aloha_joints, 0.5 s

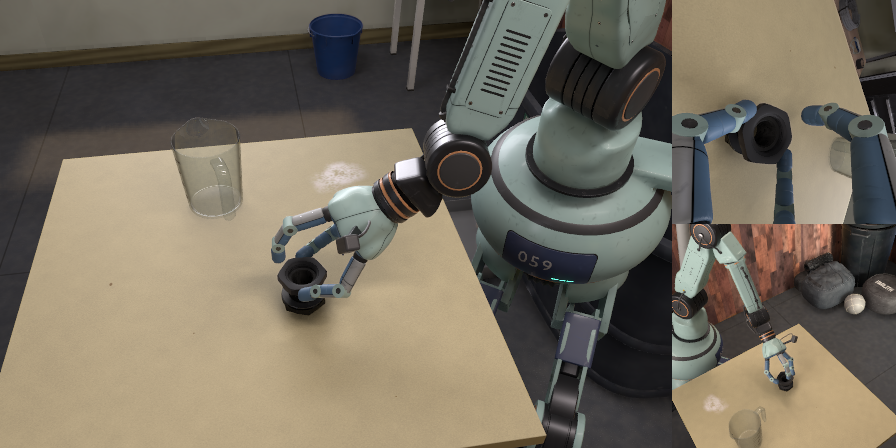R joints 24 12 140 47 -33 47, 352 -293 843, 38 -66 -65, -58 -71 39, 55, tips 0 -39 146, 24 14 144, -34 21 147. Torso joints 145. Camera 848 2 1429, -67 -32 -67, -43 90 -1
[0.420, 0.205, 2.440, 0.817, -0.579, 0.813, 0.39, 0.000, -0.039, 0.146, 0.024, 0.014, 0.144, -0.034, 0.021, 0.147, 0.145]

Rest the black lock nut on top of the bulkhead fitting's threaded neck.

[0.419, 0.207, 2.439, 0.817, -0.581, 0.814, 0.59, 0.000, -0.051, 0.147, 0.041, 0.024, 0.146, -0.046, 0.027, 0.147, 0.145]
